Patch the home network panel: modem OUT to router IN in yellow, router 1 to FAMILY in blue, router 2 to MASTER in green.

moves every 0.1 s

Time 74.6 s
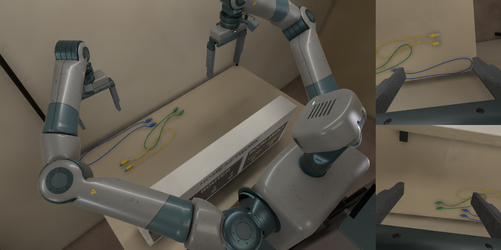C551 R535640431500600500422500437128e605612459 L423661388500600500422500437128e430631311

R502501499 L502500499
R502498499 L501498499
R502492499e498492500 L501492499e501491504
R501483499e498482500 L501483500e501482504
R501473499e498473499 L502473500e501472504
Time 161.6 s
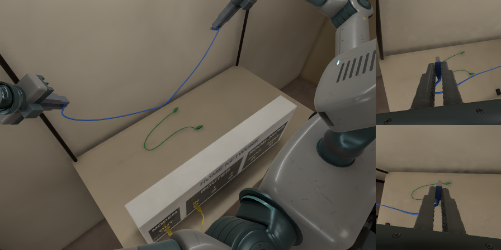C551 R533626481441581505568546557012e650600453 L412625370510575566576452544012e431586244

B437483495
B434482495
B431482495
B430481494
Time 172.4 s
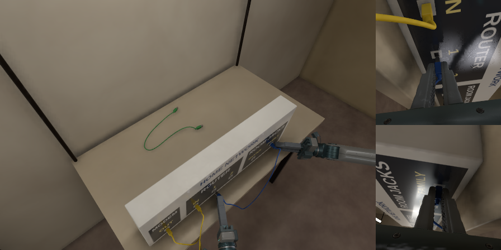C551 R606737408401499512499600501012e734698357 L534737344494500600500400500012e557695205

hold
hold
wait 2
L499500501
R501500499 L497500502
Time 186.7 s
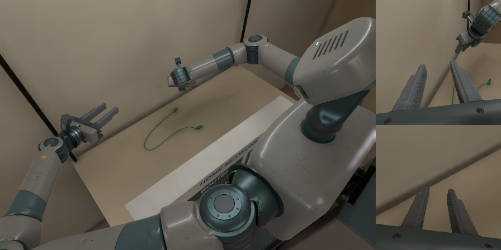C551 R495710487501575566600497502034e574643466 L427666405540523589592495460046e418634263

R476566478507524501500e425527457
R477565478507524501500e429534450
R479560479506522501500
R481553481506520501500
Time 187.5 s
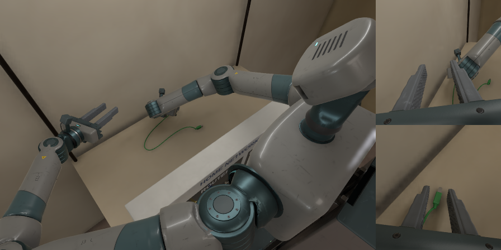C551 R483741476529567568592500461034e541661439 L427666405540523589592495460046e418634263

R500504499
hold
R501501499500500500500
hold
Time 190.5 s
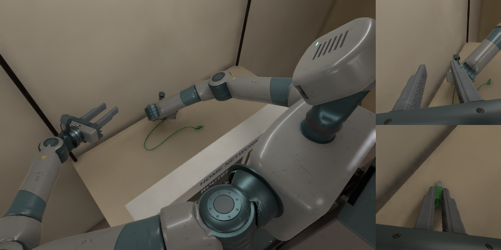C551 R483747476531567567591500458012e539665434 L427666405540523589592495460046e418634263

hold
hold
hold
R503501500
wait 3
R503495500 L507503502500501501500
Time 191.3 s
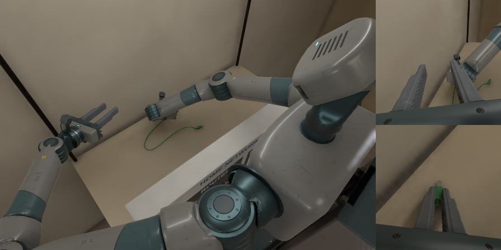C551 R483747476531567567591500458012e539665434 L427666405540523589592495460046e418634263

R503488501 L514506505499502501500
R504477503500499501500 L526512509498504503500
R506469505500498501500e508473523 L537517514497507504500
R512463509500496500500e515465531 L549523519496509505500
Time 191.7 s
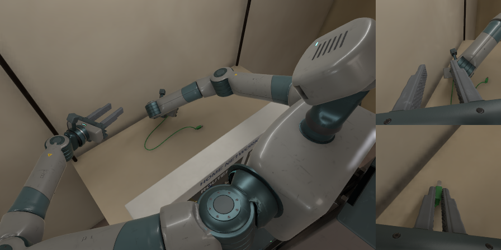C551 R484741477530567568591500459012e541661439 L432669407542525587590497457046e417634266

R516460514500493500500 L557528523495511506500
R522462520500490500500 L562532525494512506500
R525465524500488500500 L564534526494512506500
R528468527500486499500 L564534527494513507500e498495555
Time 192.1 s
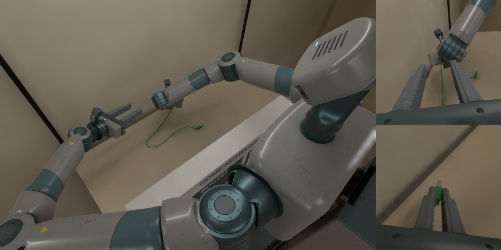C551 R489730482523567570595501468012e550651451 L450678415551532580585499447046e416635279

R528469528500485499500 L564534527494513507500
R529470529500485499500 L564534527494513507500
R529470528500484500500 L564534527494513507500
R529470528500484500500 L564535527494513507500
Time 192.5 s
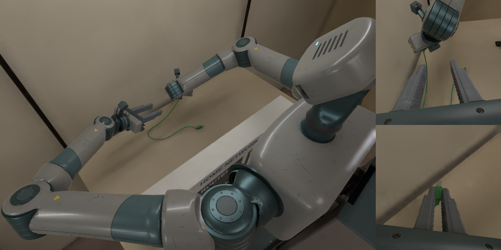C551 R497720491512567573599500484012e565642462 L469688424559541570576501435046e416634297

R528470528500484500500 L563535527494512507500
R528472527500485500500 L562536526494512507500
R526474525500486500500 L560537525494512507500e522499570
R522478521500488500500 L556541523495511506500e525504566
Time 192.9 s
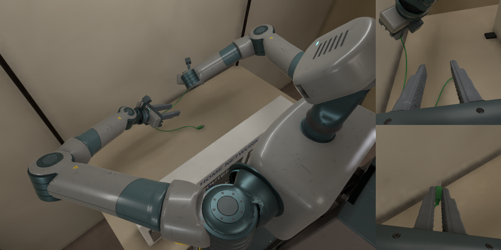C551 R505711500499567574600500501012e582633470 L489699433564549559567502426046e421634318

R517482516500491500500 L551547521495510505500e528512561
R511488511500494500500 L544554518496509505500e530525553
R507493506 L538560516496508505500e531533545
R503497502500498500500 L534564513497507504500e533539540
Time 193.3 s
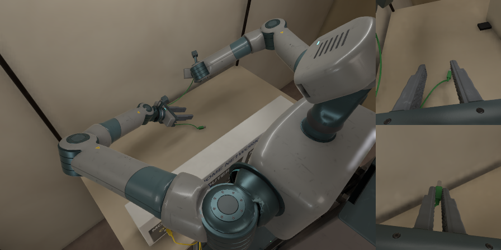C551 R510706504493567574600500509012e591629472 L503715439567555549558501419046e430640335

R501498500 L532565512497506504500e535541537
L529561511498505503500
L526554509498505503500
L520542507
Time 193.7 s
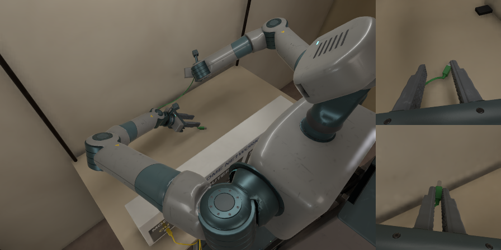C551 R510706505492567574599500510012e592629473 L512732443569559543553500415046e440653345

L515530505499503502500
L508518502
hold
L502504499
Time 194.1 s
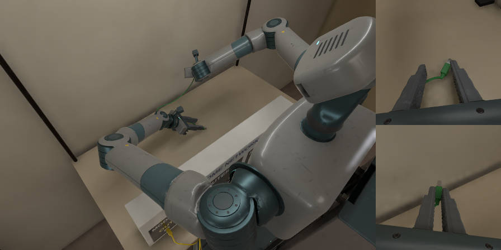C551 R510706505492567574599500510012e592629473 L516742445569560540550500414046e445658349

hold
hold
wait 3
R500500498 L499500498
R499499497
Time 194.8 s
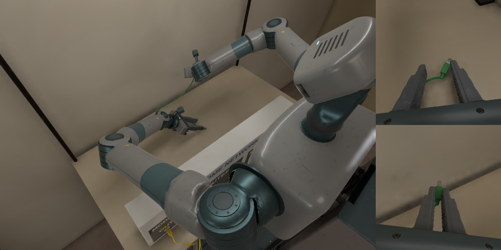C551 R510706505492567574599500510012e592629473 L516742445569560540550500414046e445658349

hold
L499500499
hold
hold
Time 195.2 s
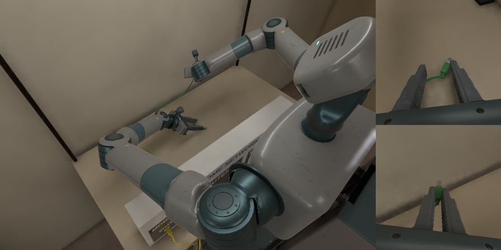C551 R510706504492567574599500510012e592629472 L516742445569560540550500414046e445658349

hold
L501500498500501500500
L502499498500504500500
L504498497500508500500
L506498497500512500500
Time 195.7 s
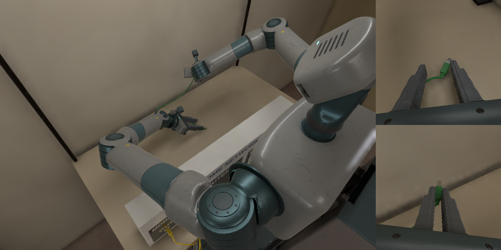C551 R510706504492567574599500510012e592629472 L516742445570560538547500412046e446659349

L507499496500516500500
L508499496500518500500
L509500495500519500500
L508501495500517500500
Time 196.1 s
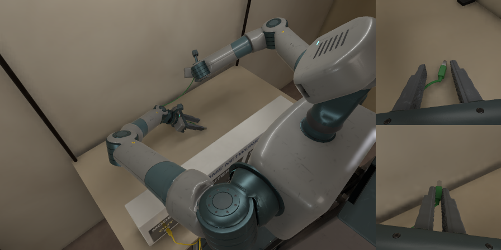C551 R510706504492567574599500510012e592629472 L519741444576561525531500405046e451661354

L506502495500514500500
L504502496500510500500
hold
hold
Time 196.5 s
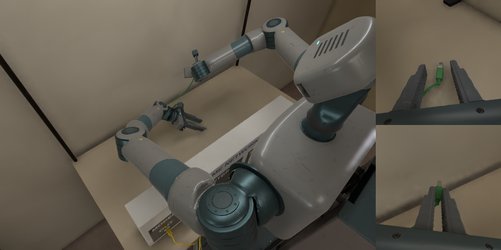C551 R510706505492567574599500510012e592629472 L520742443578560515519500402046e456662358

hold
L500500499
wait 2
L500502499500500500490
L500504499
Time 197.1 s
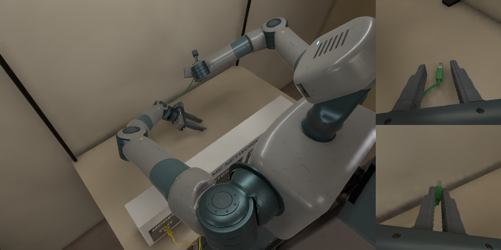C551 R510706504492567574599500510012e592629472 L520742443578560514518500402044e457662359

L500506499
L501507499
L501508499
L501508498
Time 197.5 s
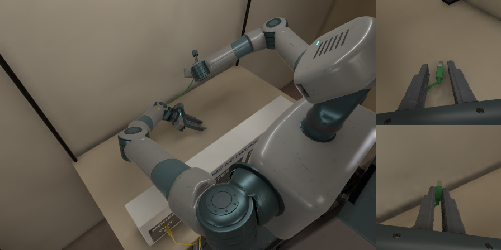C551 R510706504492567574599500510012e592629472 L520744444578560514518500402036e458663359

L500508498
L500508498
L500508498
L500509499
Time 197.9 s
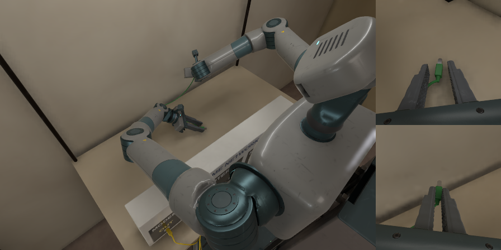C551 R510706504492567574599500510012e592629472 L520746443579560514518500402036e460665359

L500507499
hold
L500500498
hold
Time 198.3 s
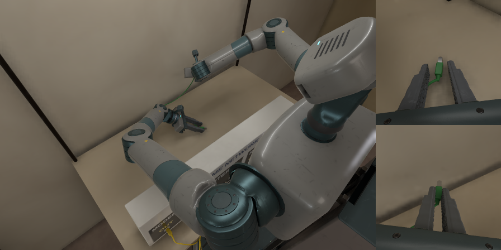C551 R510705504492567574599500510012e592629472 L520747443579560514518500402036e460666359

hold
hold
hold
hold
L500500499500500500464
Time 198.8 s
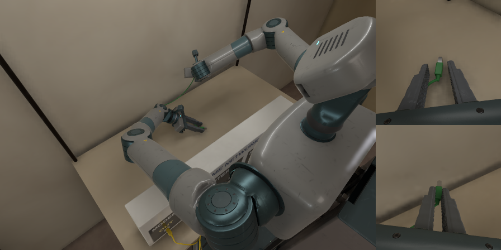C551 R510706504492567574599500510012e592629472 L520747443578560514518500402036e460666359

hold
hold
hold
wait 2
R500496498499499501500 L500494498
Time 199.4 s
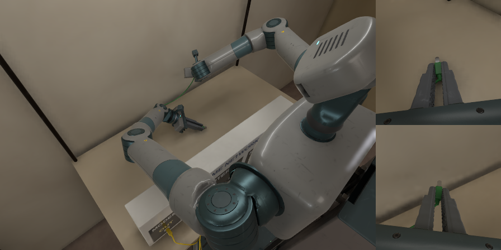C551 R510706504492567574599500510012e592629472 L520747444579560514518500402012e460666359

R500492497498497502500 L500486498
R500484495495495504500 L498472497500499500500
R500478493493492506500 L494460496500498500500
R500473493491491507500 L487449493498495499500
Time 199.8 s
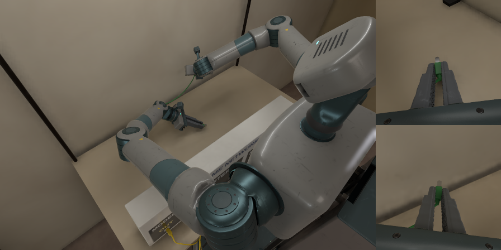C551 R510702504487570570599504514012e597626473 L520740443578561515519499402012e455661358

R499470492490490508500 L478442491496492497500
R498470493490489508500 L469439489493488495500e459459476
R497471493490490508500 L461439488491485493500e459459471
R497472493491490507500 L455441488490483493500
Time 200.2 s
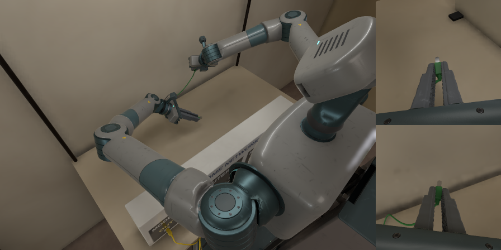C551 R509694502475575562596513523012e608621474 L513724441578560519527495404012e442648351

R498473493491490507500 L452442487490482492500
R498473494491490507500 L451442487490482492500
R498472494491491507500 L451442486489481492500
R498473493491491507500e522484497 L451442486489482493500
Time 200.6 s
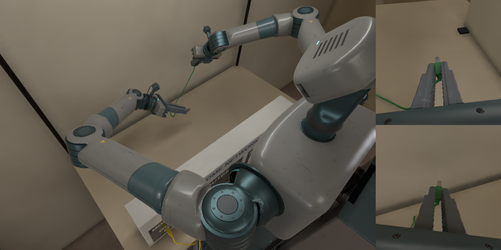C551 R509685500463578550592524532012e618617474 L497704437578556529547480414012e431637339

R498472493491491507500 L450442486489482493500e476459464
R498473493491491507500e520487497 L450443487489481493500e479458465
R498472494491491507500 L449443487489481492500e482458465
R499473493491491507500 L449447486489481492500
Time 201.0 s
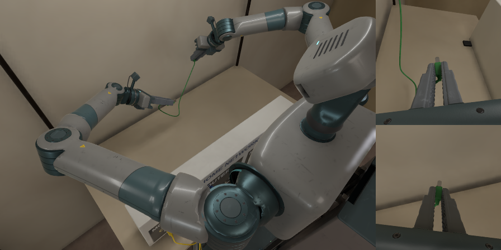C551 R508676499453580538586533538012e625613473 L481686433575554538561466428012e423623326

R499472494491491507500 L448450485489480492500
R498472494491490507500 L447454484489480492500
R498472493491490507500 L445458483488479492500
R498472493491490507500 L444461482488479492500
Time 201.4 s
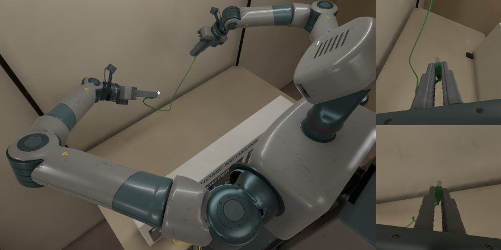C551 R507667497444579525580543542012e630612472 L464671429570553548571453448012e419613314

R499471493492491507500 L444463482488478492500e495468468
R499471493492491507500 L444464482488478492500
R499470493491491507500 L443464482487478492500
R500470493491491507500 L443464481487478492500
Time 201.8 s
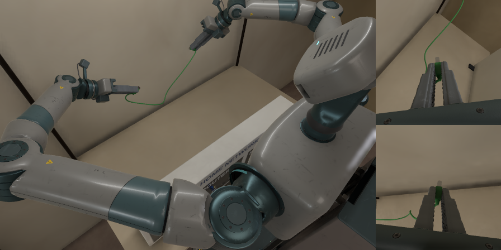C551 R507658495436576512572553545012e634611471 L447660424562554557576441473012e417603303

R499470493491490507500 L443465482488479492500
R499473493492491507500 L447468483489480493500
R499476494493492506500 L454471484490482494500
R500482495494494505500 L464478487492486495500
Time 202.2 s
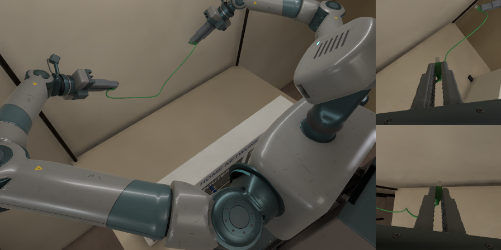C551 R507651494431573500564561546012e635611471 L431650419555556562574433495012e418596296

R501487496496496503500 L475484490494490496500
R501493497497497502500e495496501 L485491494496494498500
Re496496501 Le503491503
hold
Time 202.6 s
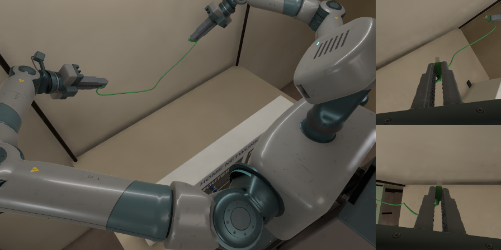C551 R507646493429570493560565546012e635611471 L423645416550558564571430507012e418592294

R500500499500500500500
hold
hold
hold
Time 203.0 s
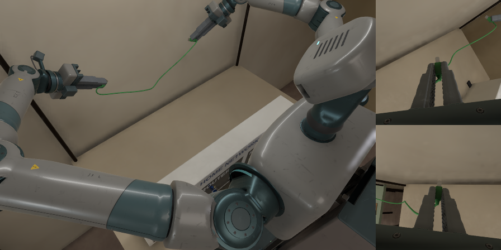C551 R507646493429570493560566546012e635611471 L423645416550558564571430508012e419591294

R501500498
hold
hold
hold
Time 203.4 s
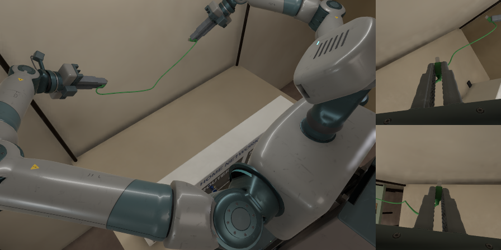C551 R507646493429570493560565546012e635611471 L423645416550559564571430508012e419591294

hold
hold
hold
B497500500
B492498500
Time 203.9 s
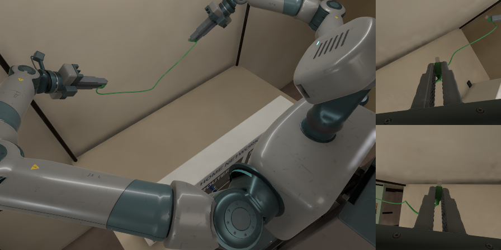C551 R507647493429570493560565546012e635611471 L423645416550559564571430508012e419591294

B484497500
B476496500
R504498497 B469495499
B463493499
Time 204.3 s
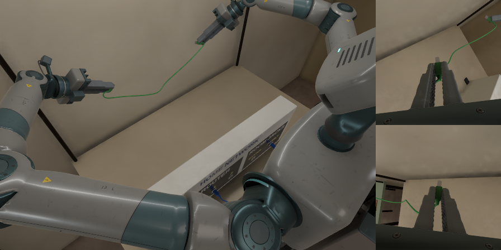C551 R516646486429570493560565546012e644611465 L432645410550558564571430508012e427591288

B457492499
B451491499
B445491499
B441490499
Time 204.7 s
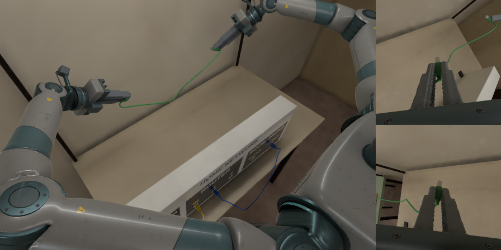C551 R531646475429570493560565546012e660611452 L447645399550559564571430508012e443591276

B437489499
B433488498
B430488498
L501500499 B429488499
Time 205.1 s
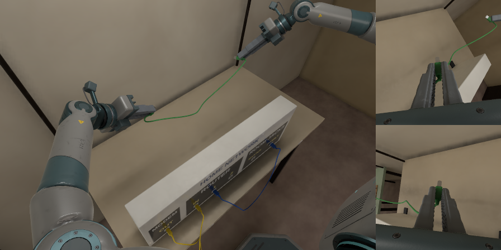C551 R559646456429570493560565546012e684611435 L474645380551559563571430507012e466591260

B428487499
B427487498
B428487498
B429488499
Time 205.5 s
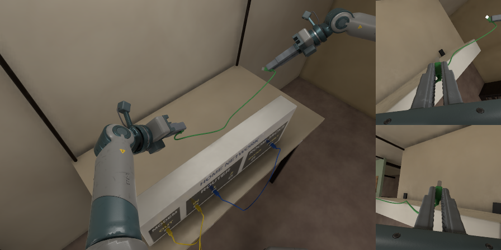C551 R584646437429570494560565546012e709611416 L499645362551558563571430507012e491591242

B431488499
B433488499
B437489499
B441490499
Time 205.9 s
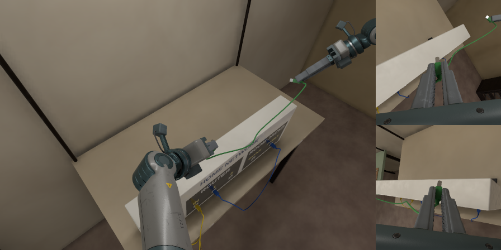C551 R607646420429570494560566545012e732611398 L522645345551559563572430507012e513591224

B446491498
B451491499
B457492499
B463493499
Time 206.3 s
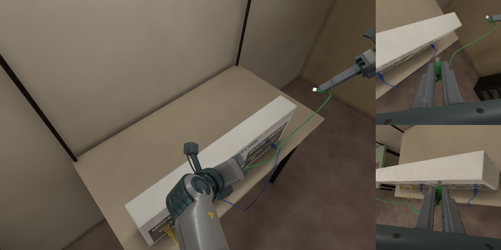C551 R624646408429570494561565545012e750611384 L539645333551559563572430506012e530591212

B470495499
B477496500
B484497500
B492499500
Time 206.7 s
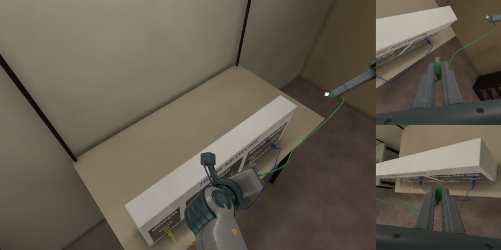C551 R632646402429570494561566545012e759611378 L546645327551559563572430506012e539591206

hold
hold
hold
hold
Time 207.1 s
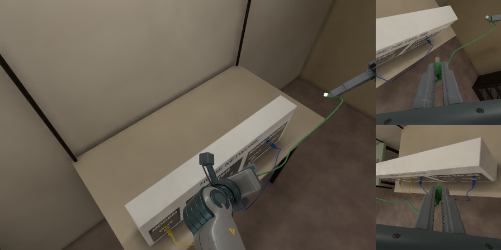C551 R631647402429570494561565545012e759611377 L545645328551558563571430507012e539591205

hold
hold
hold
hold
